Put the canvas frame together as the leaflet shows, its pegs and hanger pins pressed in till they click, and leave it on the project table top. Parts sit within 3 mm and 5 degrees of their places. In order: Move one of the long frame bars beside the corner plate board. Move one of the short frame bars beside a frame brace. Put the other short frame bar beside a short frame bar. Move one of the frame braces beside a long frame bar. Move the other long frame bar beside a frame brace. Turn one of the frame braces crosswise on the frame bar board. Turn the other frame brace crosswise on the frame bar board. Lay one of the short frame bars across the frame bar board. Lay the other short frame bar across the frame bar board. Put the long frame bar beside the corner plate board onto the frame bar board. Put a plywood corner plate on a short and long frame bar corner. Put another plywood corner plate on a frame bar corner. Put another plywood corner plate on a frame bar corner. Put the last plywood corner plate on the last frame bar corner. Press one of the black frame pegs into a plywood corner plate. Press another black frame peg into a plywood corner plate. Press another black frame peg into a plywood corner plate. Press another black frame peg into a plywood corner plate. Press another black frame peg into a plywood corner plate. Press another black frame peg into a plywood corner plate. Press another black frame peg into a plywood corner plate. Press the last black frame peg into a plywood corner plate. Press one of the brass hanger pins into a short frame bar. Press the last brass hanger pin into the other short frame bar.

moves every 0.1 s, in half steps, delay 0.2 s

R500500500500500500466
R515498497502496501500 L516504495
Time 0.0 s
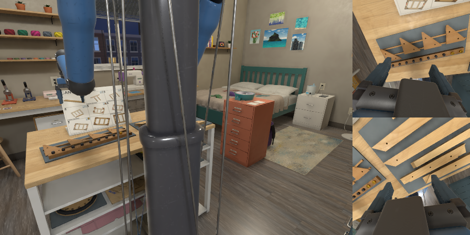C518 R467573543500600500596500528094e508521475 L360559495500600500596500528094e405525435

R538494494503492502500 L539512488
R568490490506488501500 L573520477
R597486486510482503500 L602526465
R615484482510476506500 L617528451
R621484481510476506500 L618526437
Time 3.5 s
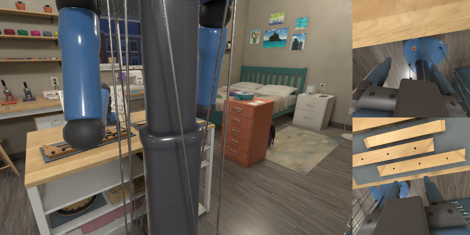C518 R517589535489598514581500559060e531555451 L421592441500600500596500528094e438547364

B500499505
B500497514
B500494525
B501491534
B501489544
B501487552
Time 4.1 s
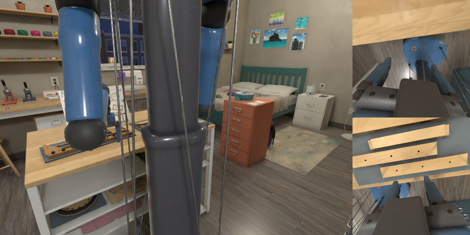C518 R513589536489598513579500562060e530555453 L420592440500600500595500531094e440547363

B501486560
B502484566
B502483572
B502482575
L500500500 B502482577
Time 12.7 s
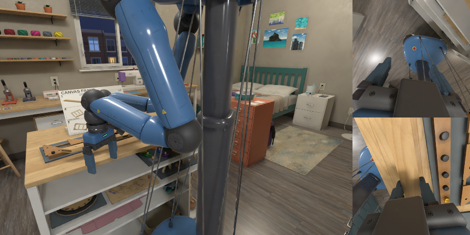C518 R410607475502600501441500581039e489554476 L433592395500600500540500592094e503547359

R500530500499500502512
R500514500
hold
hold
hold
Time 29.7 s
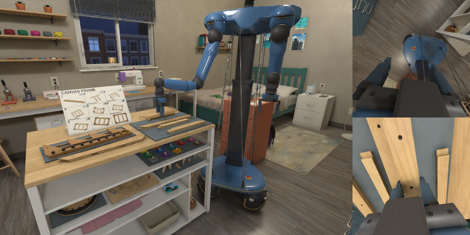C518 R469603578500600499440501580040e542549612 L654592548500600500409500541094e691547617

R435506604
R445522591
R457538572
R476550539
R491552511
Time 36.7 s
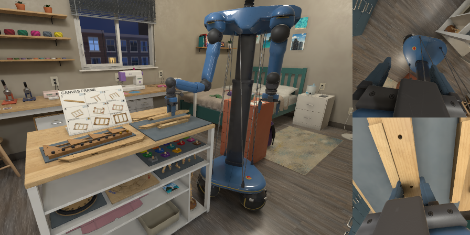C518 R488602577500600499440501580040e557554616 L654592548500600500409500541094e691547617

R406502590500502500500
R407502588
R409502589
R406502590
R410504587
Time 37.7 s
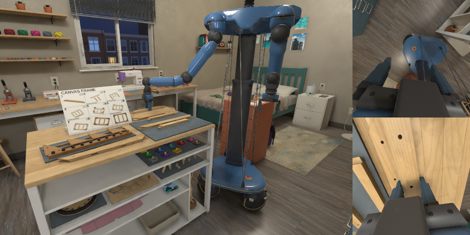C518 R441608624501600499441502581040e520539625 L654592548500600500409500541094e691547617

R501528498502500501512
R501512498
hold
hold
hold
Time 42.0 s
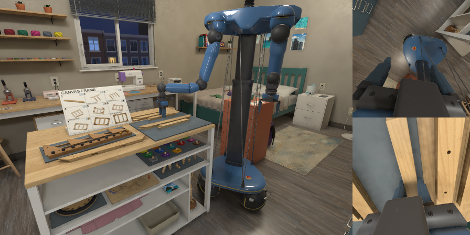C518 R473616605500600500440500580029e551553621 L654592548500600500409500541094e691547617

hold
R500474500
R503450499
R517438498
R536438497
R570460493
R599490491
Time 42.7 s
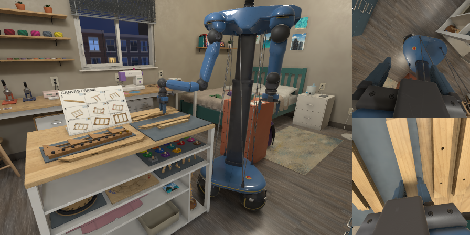C518 R475605604500600500440500580029e552554621 L654592548500600500409500541094e691547617

R603518491
R587536492
R549550495
R515556497
R500546500
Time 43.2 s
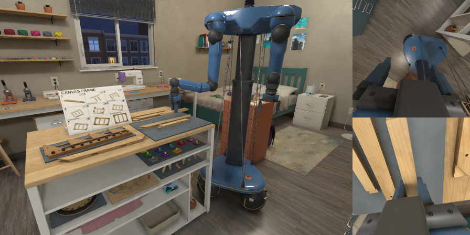C518 R498607602500600500440500580029e573557626 L654592548500600500409500541094e691547617

R497528501500500500513
R500512500
hold
hold
hold
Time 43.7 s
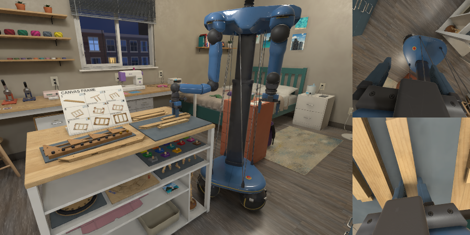C518 R499616602500600500440500580029e575557626 L654592548500600500409500541094e691547617

hold
hold
hold
hold
R500472500
R499444497500500500512
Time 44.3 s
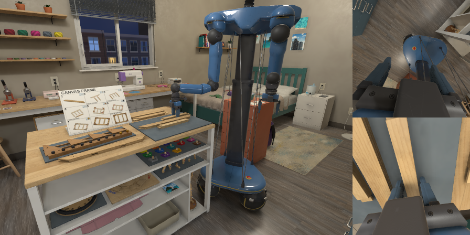C518 R499616602500600500440500580042e575557626 L654592548500600500409500541094e691547617

R489432482
R478434462
R459452429
R444472400498502499500
R438482385
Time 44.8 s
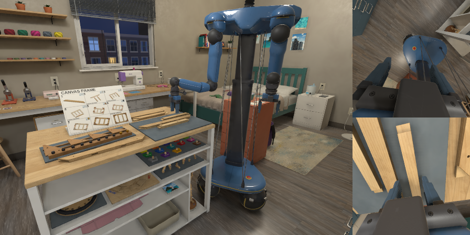C518 R497602598500600500440500580054e571557625 L654592548500600500409500541094e691547617

R441484389500502500500
R452486414
R469490441
R486496472
R497498494
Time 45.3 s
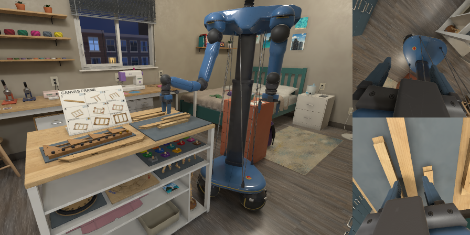C518 R481597570500600500441500581054e549552611 L654592547500600500409500541094e691547617

hold
hold
hold
hold
hold
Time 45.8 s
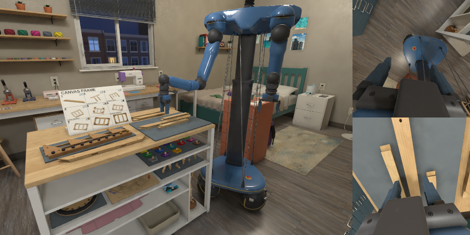C518 R479596567500600500441500581054e546550609 L654592548500600500409500541094e691547617

R500500500
hold
hold
R511526509
R522552517500502500500
R527566522
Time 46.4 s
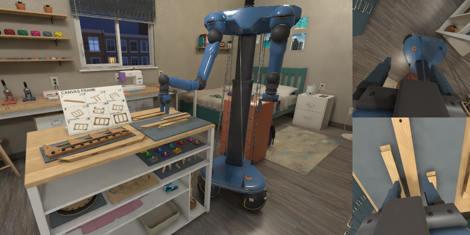C518 R479597567500600500441500581054e546550609 L654592548500600500409500541094e691547617

R523570520
R516562512
R507544504
R500522500
hold
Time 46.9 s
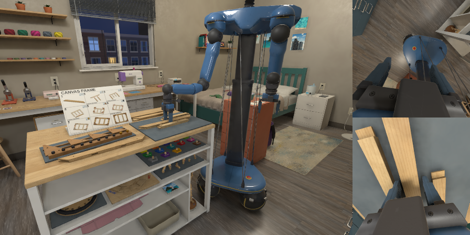C518 R485614571500600500442500581054e553553613 L654592548500600500409500541094e691547617

hold
R500498500500500500460
R502498501500500500460
R500500500500500500460
R500500500500500500460
R500500500500500500460
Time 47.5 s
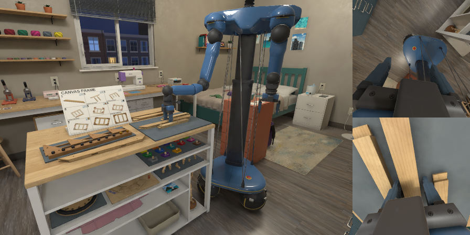C518 R485616571500600500442500581049e553553613 L654592548500600500409500541094e691547617

hold
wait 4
R500472500
R498446503
R488434518
R475438541
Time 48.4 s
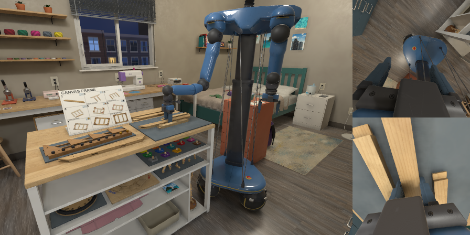C518 R485615571500600500442500581039e553553613 L654592548500600500409500541094e691547617

R454462573500498500500
R435490599
R431514606500498500500
R440530595
R465548558502498501500
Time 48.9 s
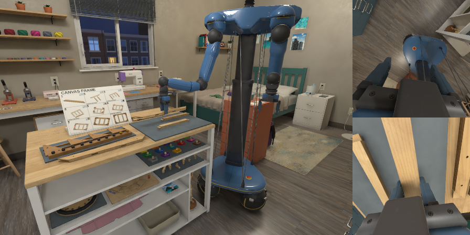C518 R476602586500600499441501581039e549553616 L654592547500600500409500541094e691547617

R488560521
R498550503
R501530498500500500512
R501514498
hold
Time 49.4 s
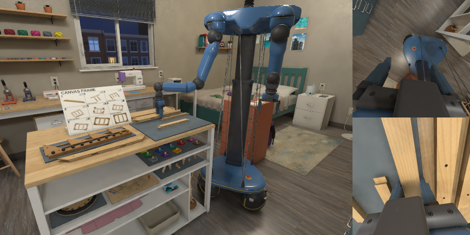C518 R467613600500600500440500580039e545551619 L654592548500600500409500541094e691547617

hold
hold
R500500500
hold
hold
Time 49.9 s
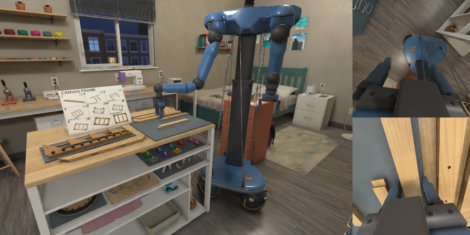C518 R467616600500600500440501580051e545551619 L654592548500600500409500541094e691547617

hold
R500474500
R501448498499500502494
R504436484
R512436463498500503500
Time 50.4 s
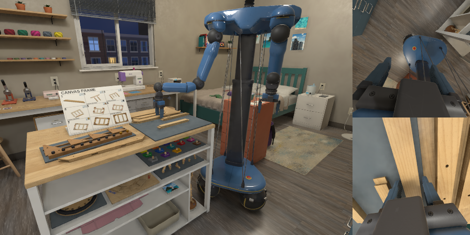C518 R467612600500600499440500580051e545551619 L654592548500600500409500541094e691547617

R519454428496500507500
R530480398492500509500
R534492382491500511500
R535494375491500511500
R535492375490500510500
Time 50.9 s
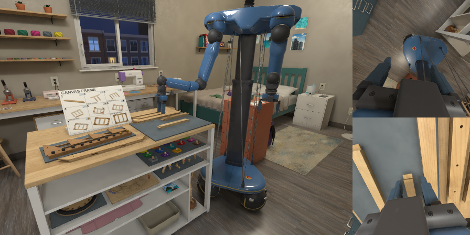C518 R472601582493600495440500580045e548552616 L654592548500600500409500541094e691547617

R533494383490500510500
R527496412492500509500
R517496441494500506500
R508498470
hold
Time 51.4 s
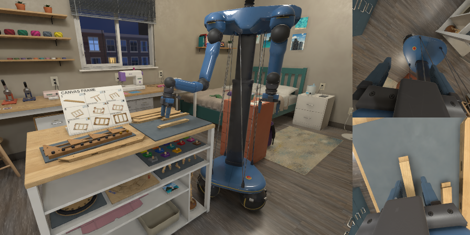C518 R480599552484598489440499580045e552552609 L654592547500600500409500541094e691547617

hold
hold
R499522502
R500544500
R502556501
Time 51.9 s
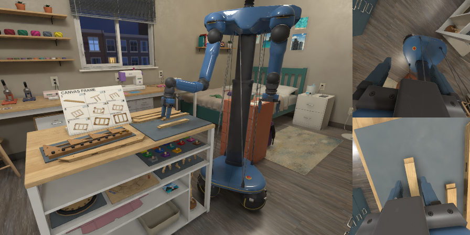C518 R481599550483598487440500580045e552552608 L654592548500600500409500541094e691547617

R500556500
R500548500
R500534500
R500518500
hold
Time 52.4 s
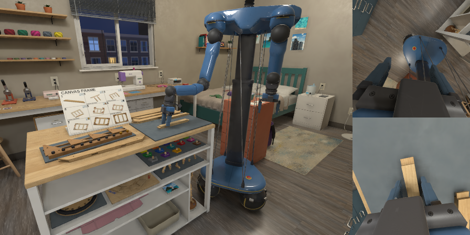C518 R481614550483598488440500580045e552552608 L654592548500600500409500541094e691547617

hold
R502498501500500500460
R502500501500500500460
R500500500500500500460
hold
hold
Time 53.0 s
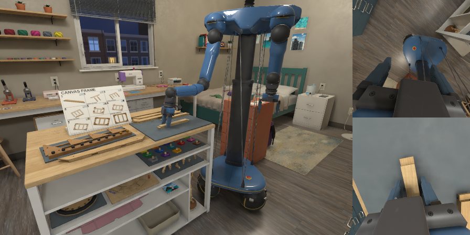C518 R481615550483598488440500580045e552552608 L654592548500600500409500541094e691547617

R500500500500500500469
hold
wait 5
R500474500
R499450502500502500500
R493438508500516500500
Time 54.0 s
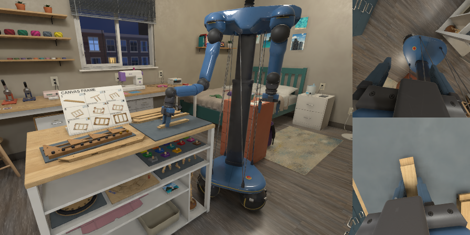C518 R481615550483598488440500580029e552552608 L654592548500600500409500541094e691547617

R488438516500530500500
R482460520500544500500
R479488525500552500500
R478500527500556500500
R478500527500556500500
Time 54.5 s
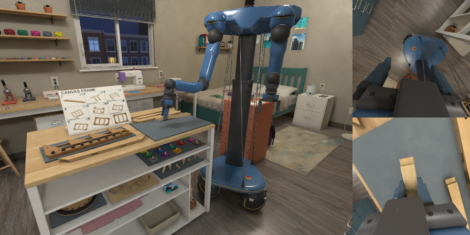C518 R479601553481598491459500591029e552552608 L654592548500600500409500541094e691547617

R478498527501556498500
R480498528501556498500
R480500528500556500500
R481500526500556500500
R481498526500556500500
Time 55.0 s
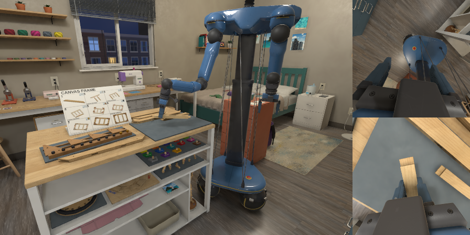C518 R472601561480598503517500599029e548551607 L654592548500600500409500541094e691547617

R480500528500556500500
R483500527500556500500
R482498524500554500500
R486498522500546500500
R488498516500534500500
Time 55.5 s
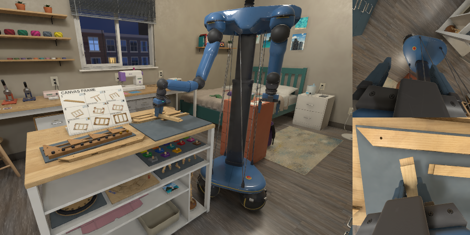C518 R467601569484598513565500576029e543549605 L654592548500600500409500541094e691547617

R495500509500518500500
R498498503500506500500
R500498500
hold
hold
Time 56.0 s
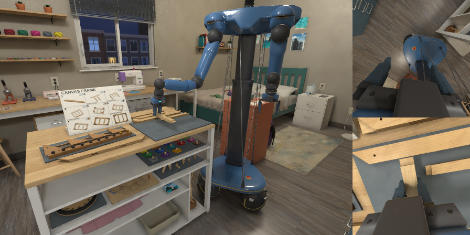C518 R465601572487598517580500560029e540547605 L654592548500600500409500541094e691547617

hold
R501526498
R502552497
R504556497
R501548498
R502536501
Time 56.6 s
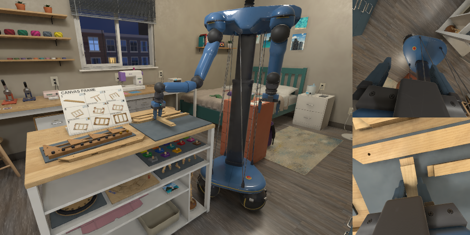C518 R465609571488598517580500560029e540547604 L654592548500600500409500541094e691547617

R502520501
R502508501
hold
R498506503
R496506507
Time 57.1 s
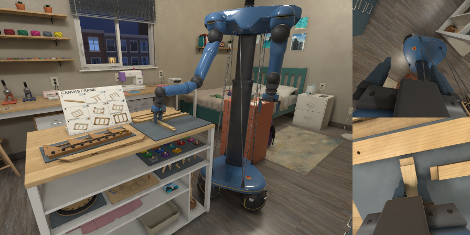C518 R465615571487598517580500560029e539547604 L654592548500600500409500541094e691547617

R494506510
R493506512
R492506514
R492506514
R491506516
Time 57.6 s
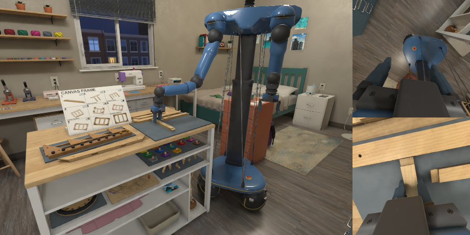C518 R464615573487598517580500560029e539547604 L654592547500600500409500541094e691547617

R488506516
hold
hold
hold
R499506506
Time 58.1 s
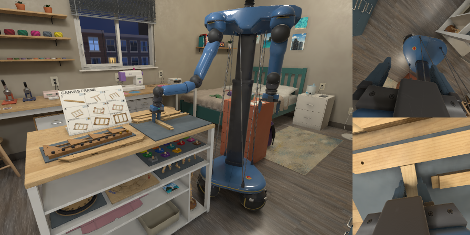C518 R462615575487598517580500560029e538546605 L654592548500600500409500541094e691547617

R496506507
R496506507
hold
hold
hold
R498500499
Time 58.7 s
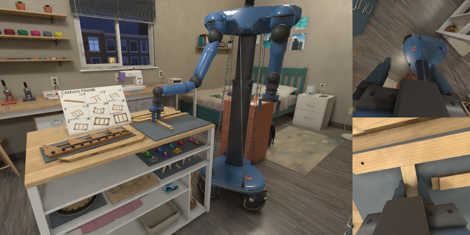C518 R461615576487598517580500560029e537546605 L654592548500600500409500541094e691547617

hold
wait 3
R502500501500500500515
hold
hold
hold
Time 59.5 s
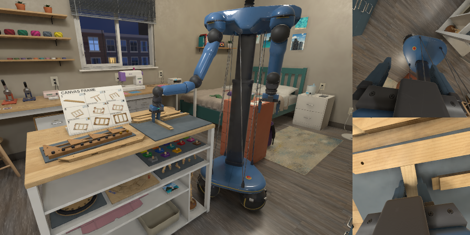C518 R461615576487598517580500560029e537546605 L654592548500600500409500541094e691547617

R500500500
hold
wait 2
R499476502
R503450504500498500503
R511436509500484500500
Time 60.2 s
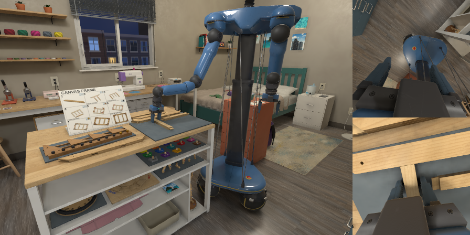C518 R461615576488598517580500560044e538546605 L654592548500600500409500541094e691547617

R518436512500464500500
R528458520500442500500
R536484525500424500500
R540496527501418498500
R540496527502418501500
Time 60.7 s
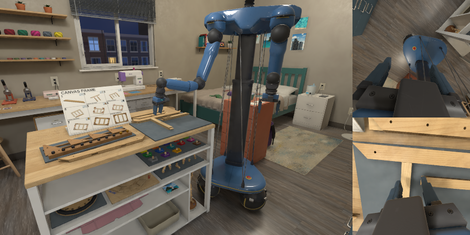C518 R466601580482598511556501583047e545550610 L654592547500600500409500541094e691547617

R541496525500416500500
R541496525501416498500
R541496525500418500500
R539496524500422500500
R532496520500436500500
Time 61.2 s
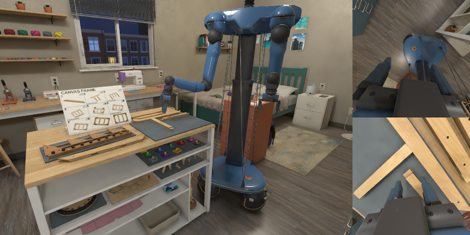C518 R477599587480598495479500598047e560555620 L654592548500600500409500541094e691547617

R523498513500456500500
R512500507502478501500
hold
hold
hold
